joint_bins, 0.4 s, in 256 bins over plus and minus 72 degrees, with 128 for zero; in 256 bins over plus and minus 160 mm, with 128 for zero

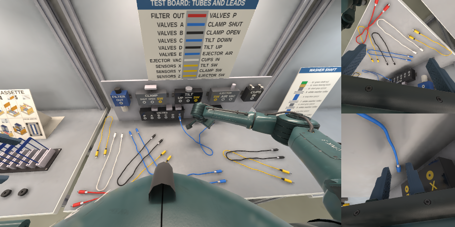R joints 64 32 -89 85 38 -88 113, 542 -239 60, 32 -43 -84, 80 60 -1, 28. L joints 93 117 -84 122 112 -85 -56, 267 436 283, 19 -33 -92, 88 47 2, 110. Torso joints 500. Base. Head -3 45. Camera 111 -4 590, 71 -4 -71, -5 -100 0

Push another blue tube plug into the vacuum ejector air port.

127 127 128 126 127 129 128 65 128 128 128 128 128 128 128 255 128 128 128 128 128 128
